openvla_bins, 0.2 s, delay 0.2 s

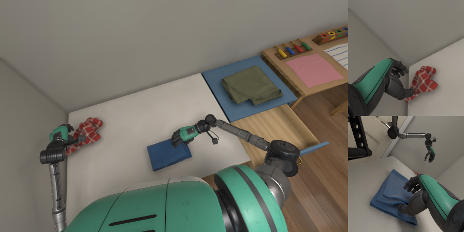R 34 159 917, -37 61 70, -87 4 -49, 47, tips 15 16 124, 21 78 125, 4 78 125, -12 78 122, -28 80 109. L -489 94 802, -9 24 97, 50 85 -17, 47, tips 15 -16 125, 21 -77 125, 4 -78 125, -13 -78 122, -28 -80 109. Base. Camera 1714, -9 -51 -86

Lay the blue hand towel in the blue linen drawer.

140 120 122 132 139 121 125 128 128 128 128 128 128 128 128 128 128 128 128 128 128 128 128 128 128 128 128 128 124 128 128 128 128 128 128 128 128 128 128 128 128 128 128 128 128 128 128
